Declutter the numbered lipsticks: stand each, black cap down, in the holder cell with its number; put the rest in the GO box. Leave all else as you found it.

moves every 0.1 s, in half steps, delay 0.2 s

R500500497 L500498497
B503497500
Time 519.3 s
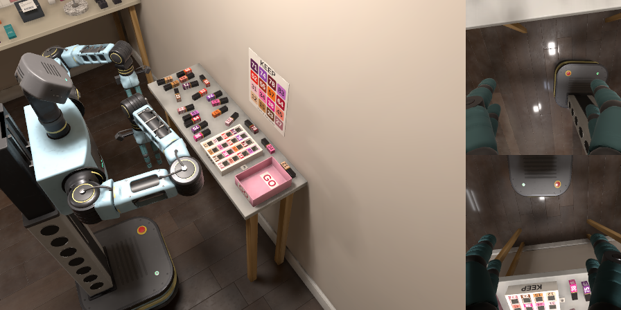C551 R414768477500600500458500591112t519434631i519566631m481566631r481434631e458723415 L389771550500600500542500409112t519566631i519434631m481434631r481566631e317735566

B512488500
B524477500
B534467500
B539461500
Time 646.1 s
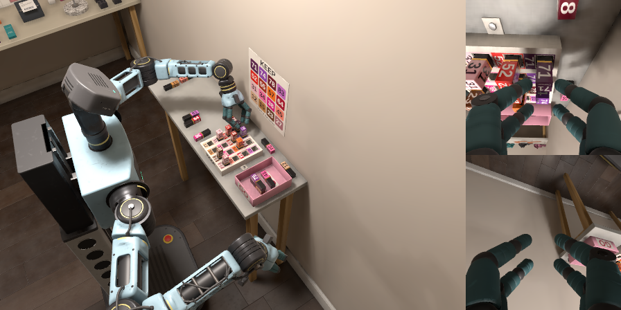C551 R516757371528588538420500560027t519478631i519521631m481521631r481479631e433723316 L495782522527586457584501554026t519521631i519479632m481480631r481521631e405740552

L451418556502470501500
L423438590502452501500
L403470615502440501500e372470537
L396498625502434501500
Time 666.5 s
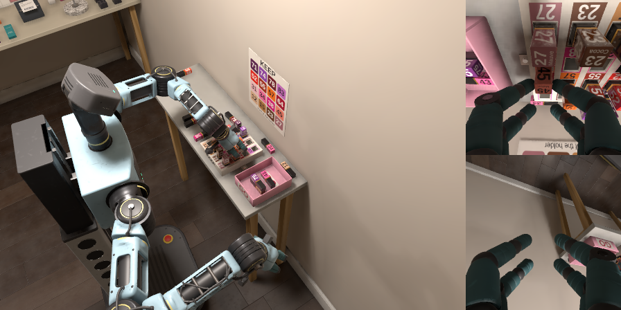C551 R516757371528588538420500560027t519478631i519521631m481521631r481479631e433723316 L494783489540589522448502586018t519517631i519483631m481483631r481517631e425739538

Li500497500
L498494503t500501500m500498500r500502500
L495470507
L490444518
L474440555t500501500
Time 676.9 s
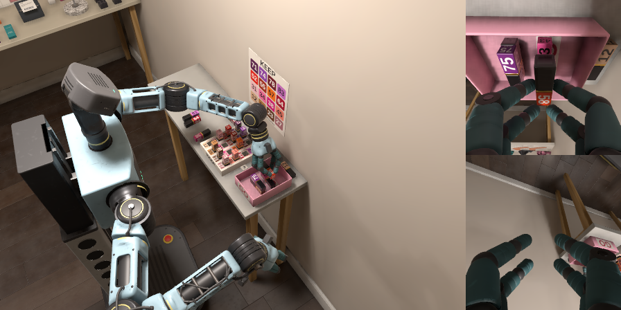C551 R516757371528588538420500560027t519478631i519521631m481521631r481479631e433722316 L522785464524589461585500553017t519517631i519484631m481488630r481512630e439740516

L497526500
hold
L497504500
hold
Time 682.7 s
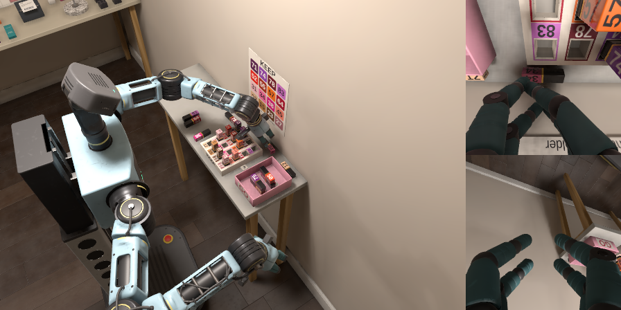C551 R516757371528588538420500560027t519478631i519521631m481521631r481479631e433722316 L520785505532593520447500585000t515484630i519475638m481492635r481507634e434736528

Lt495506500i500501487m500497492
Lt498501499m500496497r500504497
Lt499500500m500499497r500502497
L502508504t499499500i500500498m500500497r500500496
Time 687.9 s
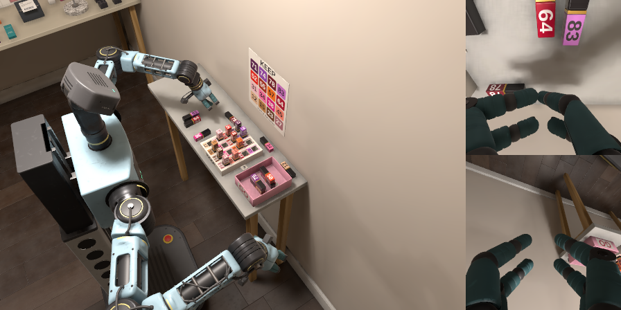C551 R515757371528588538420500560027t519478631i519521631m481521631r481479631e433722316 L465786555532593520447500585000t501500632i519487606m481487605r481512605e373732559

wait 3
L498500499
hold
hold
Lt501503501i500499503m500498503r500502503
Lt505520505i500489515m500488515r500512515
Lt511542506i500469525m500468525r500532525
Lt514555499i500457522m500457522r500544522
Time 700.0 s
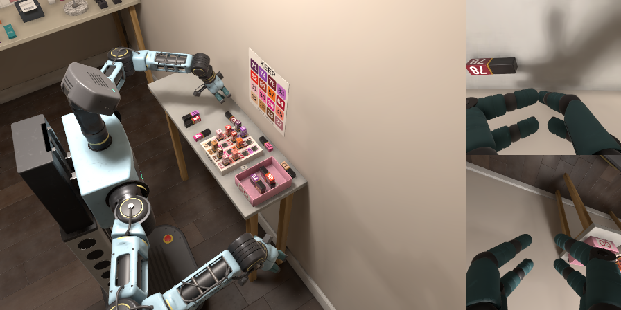C551 R515757371528588537420500560027t519478631i519521631m481521631r481479631e433722316 L477786565532593520447500585000t501500632i519487605m481487605r481513605e383733559

Lt510540506i500468525m500468525r500532525
Lt514554500i500457522m500457522r500543522
Lt512547495i500462512m500462512r500538512
Lt507529493
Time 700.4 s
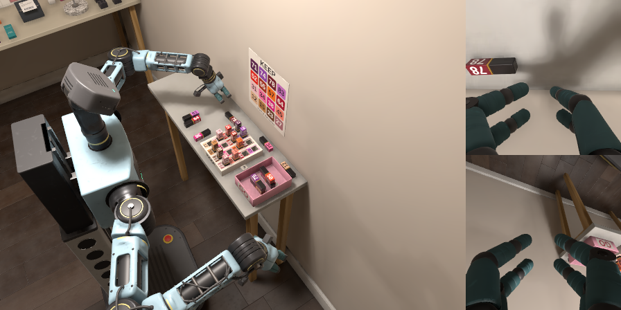C551 R515757371528588537420500560027t519478631i519521631m481521631r481479631e433722316 L477786565532593520447500585041t508526639i519469625m481469625r481531625e383733559

Lt504514495
Li500495500m500495500r500505500
Li500495499m500495499r500505499
L502488494t500489500i500511500m500510500r500490500
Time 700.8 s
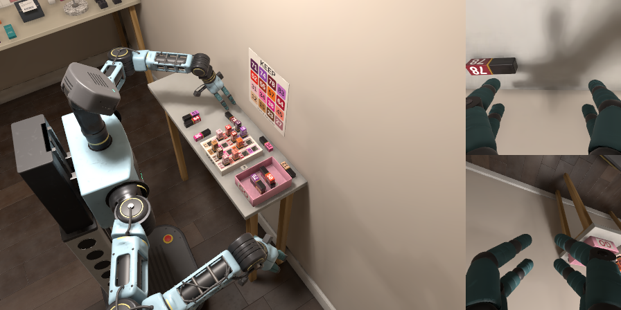C551 R515757371528588537420500560027t519478631i519521631m481521631r481479631e433722316 L477786565532593520447500585110t518565632i519438632m481438632r481561632e383733559

L509468484t500488500i500511500
L521456471t500489500i500511500
L530454457t500490499i500510499m500509499r500491499
L537462448t500489499i500510499m500509499r500491499
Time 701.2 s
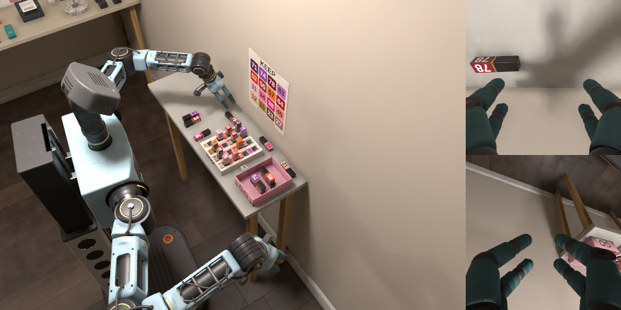C551 R515757371528588537420500560027t519478631i519521631m481521631r481479631e433722316 L478784563532593520447500585093t518555631i519446632m481446632r481554632e384733559

L540472443t500489499i500511499m500510499r500490499
L542480439t500487500i500512500m500511500r500489500
L542484439t500487500i500512500m500512500r500488500e554494486
L544486438t500487500i500512500m500512500r500488500
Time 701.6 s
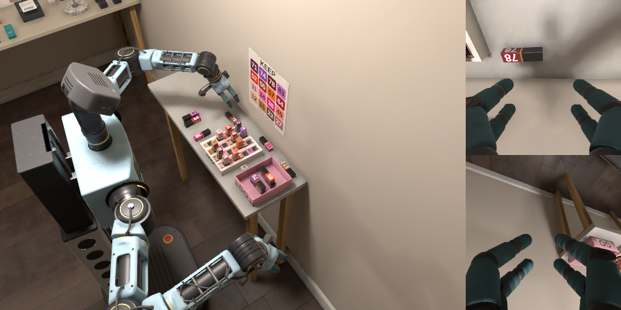C551 R515757371528588537420500560027t519478631i519521631m481521631r481479631e433722316 L484778555531593520447500585069t518542630i519457631m481456631r481544631e391732558

L542486439t500488500i500512500m500512500r500488500
L544488438t500489500i500512500m500512500r500488500
L544488438t500496500i500505500m500511500r500489500
L542490437t500496500i500505500m500505500r500495500
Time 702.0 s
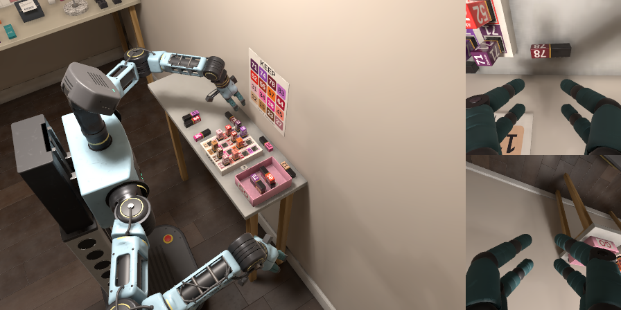C551 R515757371528588537420500560027t519478631i519521631m481521631r481479631e433722316 L491776546531593520447500585043t518528631i519469631m481468631r481532631e400731555

L542490437t500499500i500502499
L542490439t500496500i500506499m500504499r500496499
L542488439t500499500i500502500m500502500r500498500
L544488438t500498500i500504500m500506499r500494499
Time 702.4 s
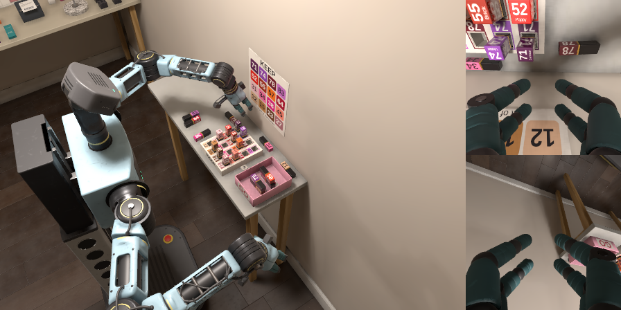C551 R516757371528588537420500560027t519478631i519521631m481521631r481479631e433722316 L500774533531593520447500585029t518522631i519477631m481477631r481523631e410731551

L542488437t500501500i500500501m500501500r500499500
L542492437501502498500e551486458
L542496439r500502500e552490453
L542502439m500499500e549494451
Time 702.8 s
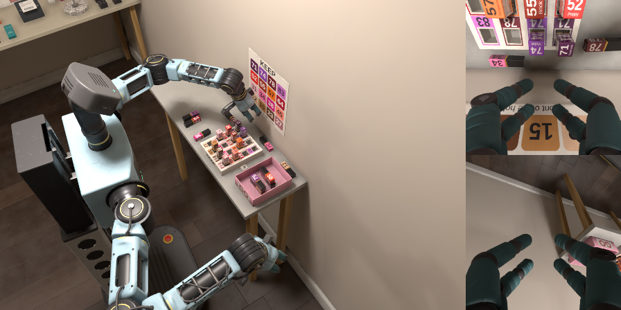C551 R516757371528588537420500560027t519478631i519521631m481521631r481479631e433722316 L508772523531593520447500585025t518520631i519480631m481480631r481520631e420731544

L541512441
L535528446
L529546459
L517558473
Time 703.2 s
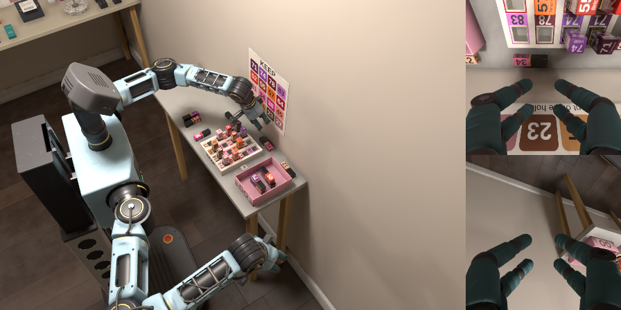C551 R516757371528588537420500560027t519478631i519521631m481521631r481479631e433722316 L515773512531593520447500585026t518521631i519479631m481480631r481521631e429729536

L508564486
L501554496
hold
hold
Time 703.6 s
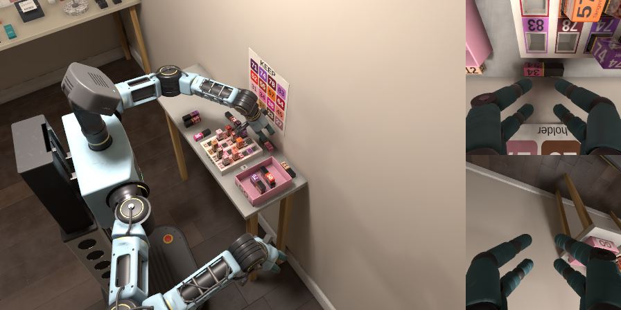C551 R516757371528588538420500560027t519478631i519521631m481521631r481479631e433722316 L519783507532593520447500585026t518521631i519479631m481479631r481521631e432733530

L497500500
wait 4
L498498503
hold
hold
hold
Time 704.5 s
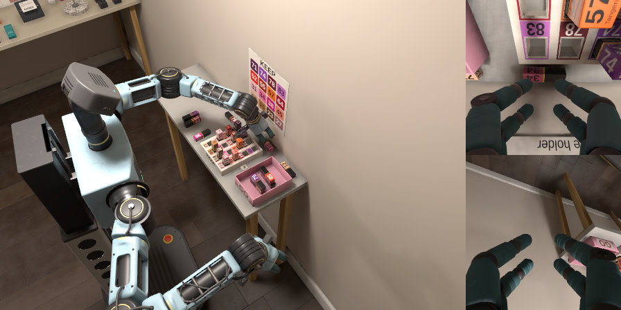C551 R516757371528588538420500560027t519478631i519521631m481521631r481479631e433722316 L519785508532593520447500585026t518521631i519479631m481479631r481521631e432735530

hold
Lt500494502i500502502m500501503r500498503
Lt500474501i500502506m500505506r500495506
Lt500457494i500504508m500508508r500492508
Lt500453486i500511505m500509506r500491506
Li500509503
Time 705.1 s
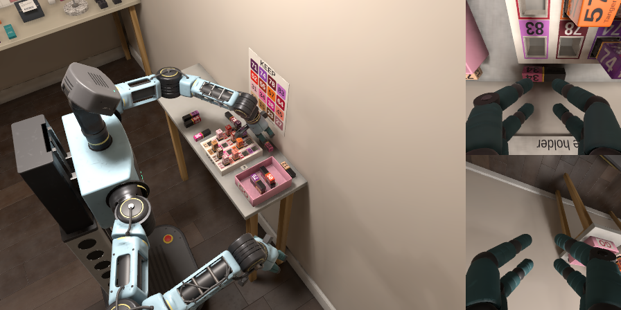C551 R516757371528588538420500560027t519478631i519521631m481521631r481479631e433722316 L519785508532593520447500585022t518518632i519480632m481480632r481521632e432735530

Li500511500
Lt500486490i500516499m500504500r500497500
Lt498493494i500519497m500503498r500498498
Lt492502498i500521489m500505490r500499490
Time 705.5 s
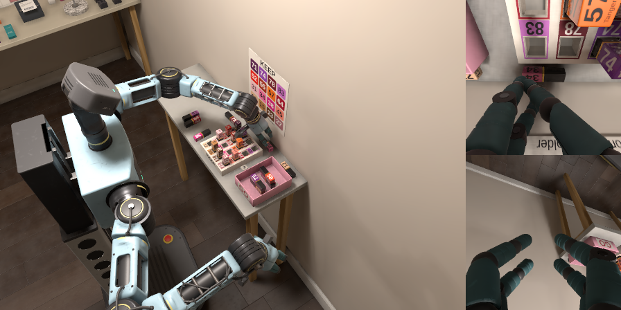C551 R516757371528588538420500560027t519478631i519521631m481521631r481479631e433722316 L519785508532593520447500585000t518481630i519471641m481488640r481512640e432735530

Lt487513502i500516476m500500477r500498477
Lt487513500i500513468m500495470r500503472
Lt491513501i500506475m500494475r500504477
hold
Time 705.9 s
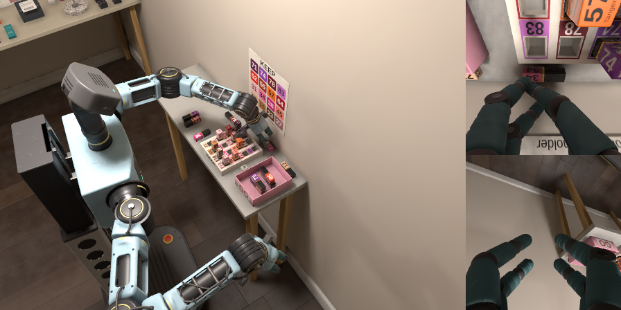C551 R516757371528588538420500560027t519478631i519521631m481521631r481479631e433722316 L519785508532593520447500585000t511487630i519479635m481494632r481508631e432735530

Lt497504500i500499492m500499493r500503495
Lt498502500m500498497r500502497
L499502502m500499498r500501497
L504518505i500500498r500500497
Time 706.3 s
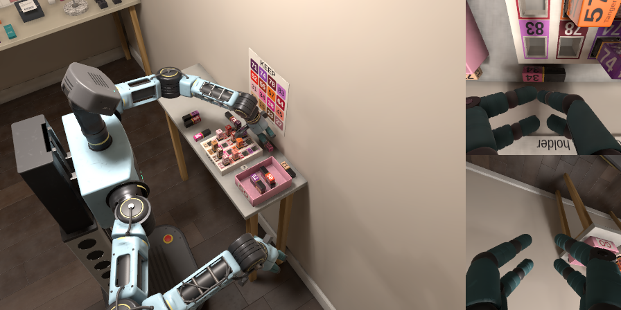C551 R516757371528588538420500560027t519478631i519521631m481521631r481479631e433722316 L519785508532593520447500585000t502500631i519486610m481489607r481512609e432735530

L510536510500498500500t499498500
L510548510i500501498
L505550506t499499501i500501499
L500534503
